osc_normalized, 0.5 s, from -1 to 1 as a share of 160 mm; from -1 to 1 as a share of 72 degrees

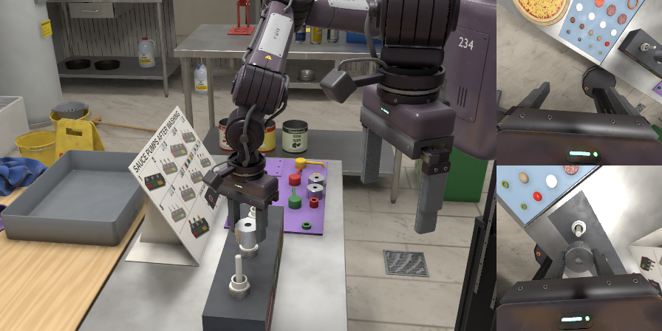R 528 -19 1041, -1 -1 -100, 59 -81 0, 50. L 457 346 1296, 0 0 -100, 0 -100 0, 110. Base. Camera 774 817 1601, -26 -86 -44, -96 29 -2

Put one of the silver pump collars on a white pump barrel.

[0.014, 0.012, -0.052, 0.000, -0.002, 0.018, 0.28, -0.003, -0.009, 0.004, 0.000, 0.000, 0.000, -1.00, 0.000, 0.000, 0.000]
